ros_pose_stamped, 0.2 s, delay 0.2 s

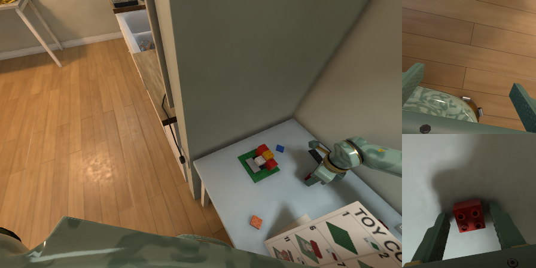R 434 -386 757, -1 0 -100, 76 -65 0, 52. L -59 315 513, -20 30 -93, 84 55 0, 110. Base. Camera 139 12 1363, 58 10 -81, 16 -99 0
right_pose: {position: {x: 0.4335, y: -0.3862, z: 0.7570}, orientation: {x: 0.909, y: 0.418, z: -0.005, w: 0.000}}
right_gripper: {position: 0.0516}
left_pose: {position: {x: -0.0588, y: 0.3146, z: 0.5127}, orientation: {x: -0.467, y: -0.864, z: -0.088, w: 0.163}}
left_gripper: {position: 0.1100}
base: {forward: 0.0000, left: 0.0000, turn_left: 0.000}

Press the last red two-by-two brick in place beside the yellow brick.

right_pose: {position: {x: 0.4333, y: -0.3863, z: 0.7569}, orientation: {x: 0.909, y: 0.418, z: -0.003, w: 0.001}}
right_gripper: {position: 0.0356}
left_pose: {position: {x: -0.0587, y: 0.3147, z: 0.5126}, orientation: {x: -0.467, y: -0.864, z: -0.088, w: 0.163}}
